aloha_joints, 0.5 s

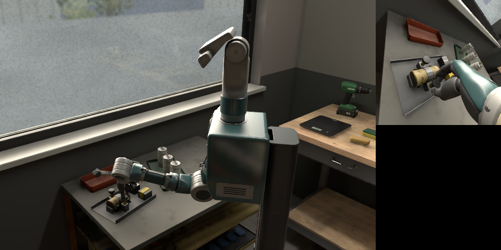R joints 13 14 -10 97 -23 -103 79, 498 -292 897, 0 -1 -100, 21 -98 1, 21, tips 15 28 125, 24 64 126, 7 64 127, -10 40 66, -21 39 60. Torso joints 834. Base. Camera 31 973 1800, 14 -91 -39, -99 -16 1
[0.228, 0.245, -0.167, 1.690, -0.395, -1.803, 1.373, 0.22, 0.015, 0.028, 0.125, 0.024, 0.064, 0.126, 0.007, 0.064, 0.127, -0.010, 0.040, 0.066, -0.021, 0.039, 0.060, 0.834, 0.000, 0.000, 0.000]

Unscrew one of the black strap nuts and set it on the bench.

[0.044, 0.571, -0.192, 1.868, 0.121, -1.296, 0.785, 0.05, 0.017, 0.052, 0.116, 0.022, 0.050, 0.121, 0.006, 0.052, 0.120, -0.010, 0.041, 0.061, -0.020, 0.040, 0.055, 0.834, 0.000, 0.000, 0.001]
